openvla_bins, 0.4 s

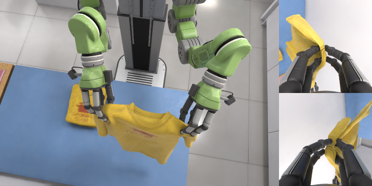R -115 65 621, 8 95 31, 38 -31 87, 0, tips 20 10 138, 18 19 152, -18 6 147, -18 -7 149. L 141 108 606, -34 88 32, 16 40 -90, 0, tips 18 2 147, 18 -13 148, -18 -7 149, -18 6 146. Base. Camera 2000, -1 -30 -95

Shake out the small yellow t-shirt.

128 126 128 128 128 128 0 128 128 128 128 128 128 128 128 128 128 128 128 129 126 127 128 128 128 0 128 128 128 128 128 128 128 128 128 128 128 128 128 128 128
